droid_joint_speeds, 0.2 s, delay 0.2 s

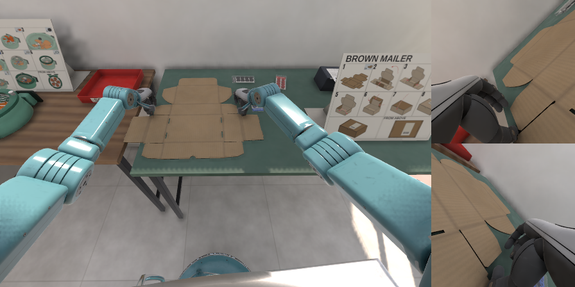R joints 63 11 -38 46 32 -39 4, 742 -165 4, 21 5 -98, 95 24 22, 22, tips 16 22 106, 16 75 107, 6 44 74. L joints 65 12 -31 42 26 -40 8, 760 222 20, 22 -3 -97, -97 10 -23, 38, tips 14 -22 123, 21 -75 125, 4 -75 125. Torso joints 247. Base. Camera 166 -7 510, 60 -6 -80, -9 -100 0

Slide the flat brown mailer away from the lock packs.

[-0.34, 0.25, 0.05, 0.72, -0.17, -0.26, 0.26, 0.73, 0.000, 0.000, 0.000, 0.000, 0.000, 0.000, 0.000, 0.000, 0.000, -0.40, 0.18, 0.04, 0.84, -0.21, -0.36, 0.31, 0.54, 0.001, 0.015, 0.007, 0.000, 0.000, 0.000, 0.000, 0.000, 0.000, 0.000, 0.000, 0.000, 0.00]
